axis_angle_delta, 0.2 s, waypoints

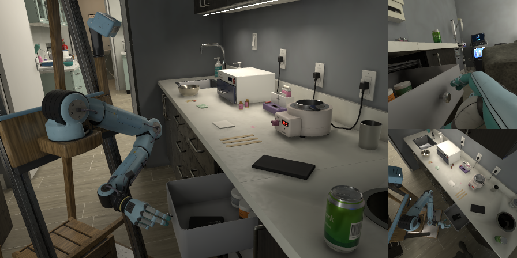R 564 4 691, 75 44 -50, 65 -62 43, 90, tips 15 -6 125, 24 99 126, 6 99 125, -10 40 66, -22 39 60. Camera 1146 -679 1306, -51 80 -32, 85 53 -5

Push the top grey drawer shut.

position: 0.1 0.0 -0.1; rotation: 0.10 0.15 -0.98 0.1; gripper: 9.0; index: 0.0 0.0 0.0; middle: 0.0 0.1 0.0; ring: 0.0 0.0 0.0; little: 0.1 0.0 -0.1
